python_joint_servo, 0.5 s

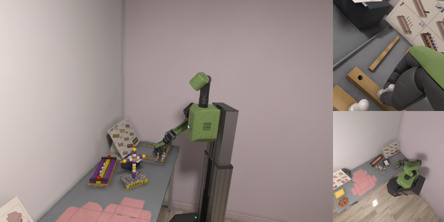R joints -46 55 131 -56 66, 282 -340 44, -2 -5 -100, 96 -29 0, 0, tips 15 38 124, 16 57 125, 6 44 72, -10 41 63. Torso joints 736. Base. Camera 566 1262 895, -20 -94 -26, -98 19 6
arm.servo_j([-0.799, 0.958, 2.286, -0.982, 1.143])
arm.gripper.move(0.000)
arm.move_thumb(0.015, 0.038, 0.124)
arm.move_index(0.016, 0.057, 0.125)
arm.move_middle(0.006, 0.044, 0.072)
arm.move_ring(-0.010, 0.041, 0.063)
torso.move(0.736)
base.move(0.000, 0.000, 0.000)

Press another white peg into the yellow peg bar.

arm.servo_j([-0.827, 1.082, 2.384, -1.106, 1.324])
arm.move_thumb(0.016, 0.048, 0.120)
arm.move_index(0.017, 0.048, 0.121)
arm.move_middle(0.006, 0.044, 0.067)
arm.move_ring(-0.010, 0.041, 0.059)
